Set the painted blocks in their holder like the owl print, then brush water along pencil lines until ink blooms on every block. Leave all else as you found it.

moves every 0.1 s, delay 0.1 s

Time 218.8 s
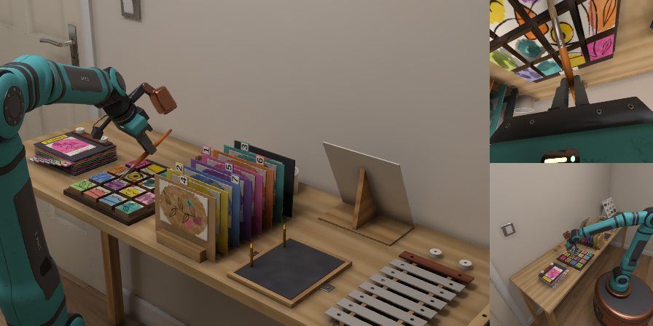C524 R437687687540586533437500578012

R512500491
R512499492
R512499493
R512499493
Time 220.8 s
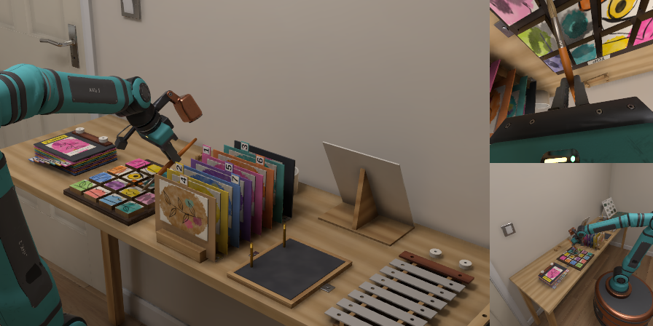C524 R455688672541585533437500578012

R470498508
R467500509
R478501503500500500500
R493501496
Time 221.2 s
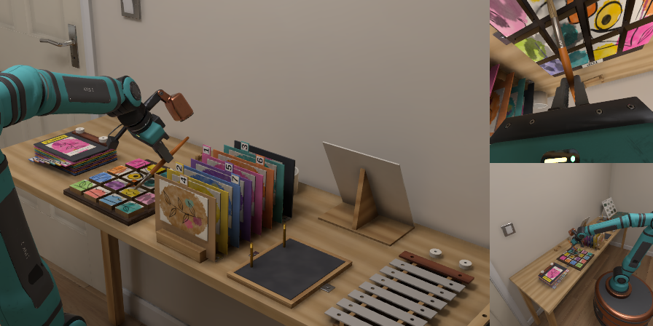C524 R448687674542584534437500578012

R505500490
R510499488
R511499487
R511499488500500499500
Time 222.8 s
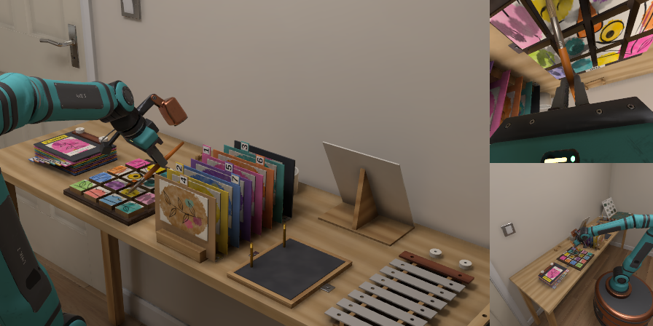C524 R447688668543583535437500578012

R502497485
R500497491
hold
hold
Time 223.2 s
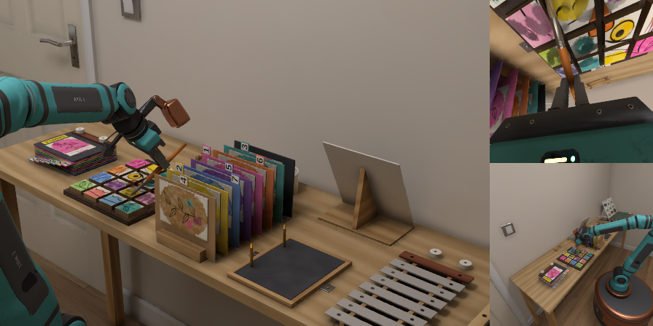C524 R448687664543583535437500578012

hold
R500499483
R500499469
R500500462
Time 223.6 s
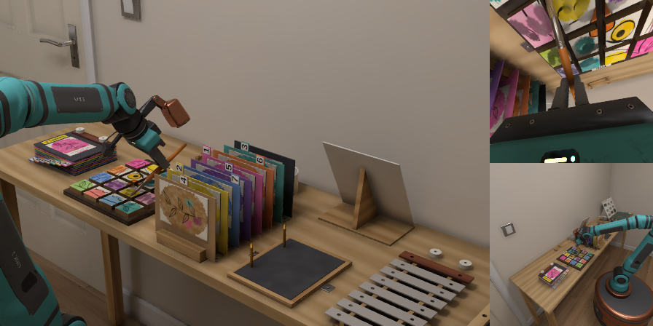C524 R448687663543583535437500578012

R500501467
R504502477
R508501485
R510500490
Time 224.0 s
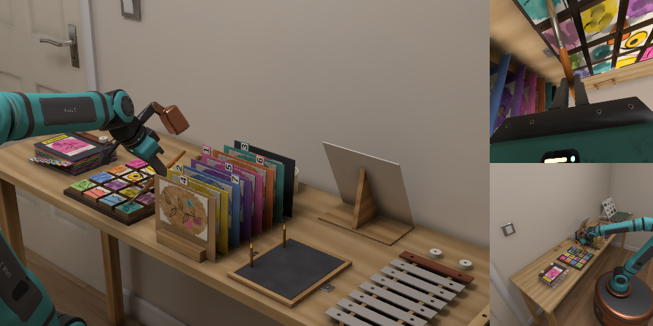C524 R448688652543583535437500578012

R511499492500500499500
R511499493
R510499493
R503498492
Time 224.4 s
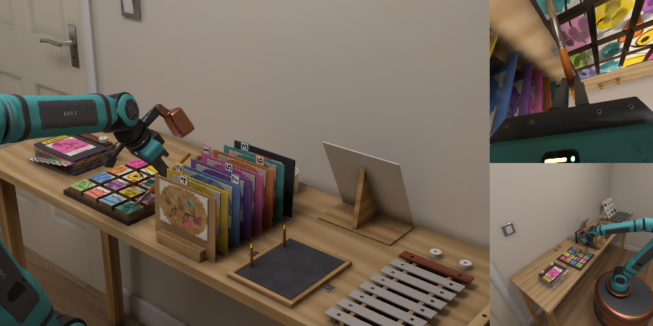C524 R452688649543583535437500578012

R496497490
R489498489501500499500
R486501490
R488502496
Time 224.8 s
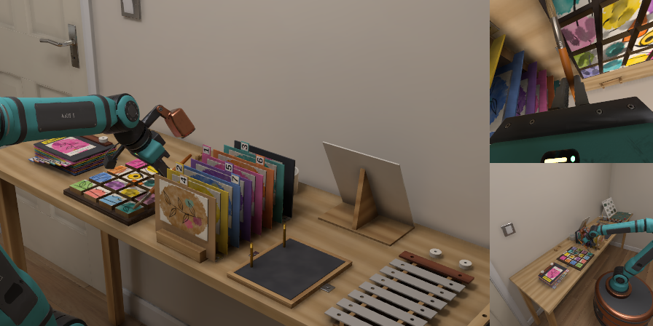C524 R452688646544583535437500578012

R490501504
R493500511
R495500513
R496500514
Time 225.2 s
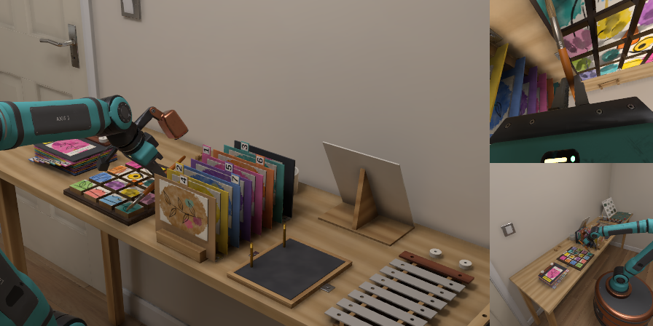C524 R448688646544582536437500578012

R496499514
R496499514
R496499514
R494499515
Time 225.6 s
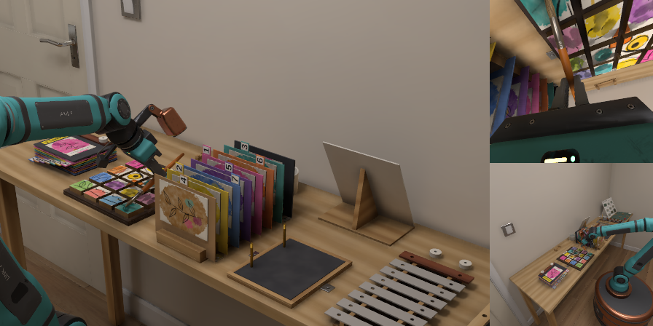C524 R447688651544582536437500578012

R493498516
R492498518
R491500518
R491501516501500500500
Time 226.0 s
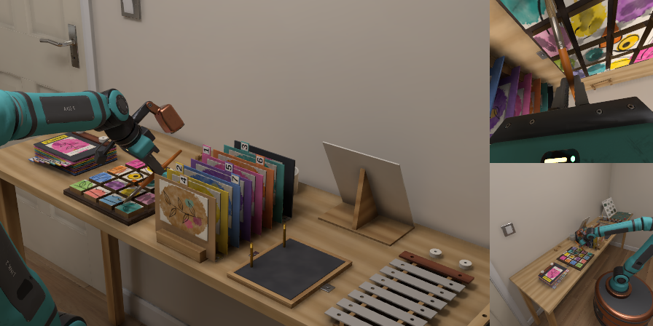C524 R445688656544582535437500578012

R490501513
R490500511
R489500510
R490499509
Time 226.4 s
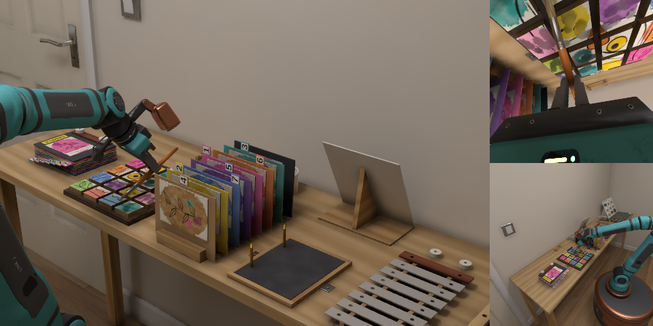C524 R442688661544582536437500578012

R489499509
R489499509
R489499510
R490499510500500499500
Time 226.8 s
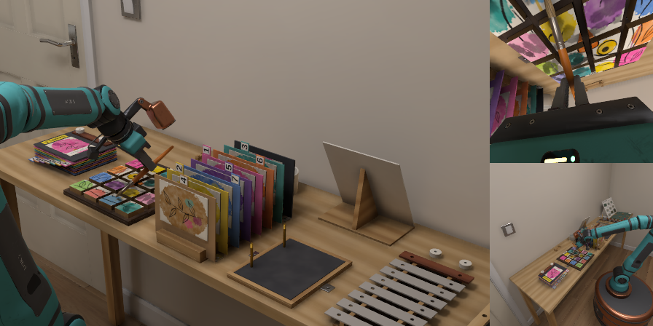C524 R439689664544582536437500578012

R490499510
R487498511
R484497513
R477497518501500500500
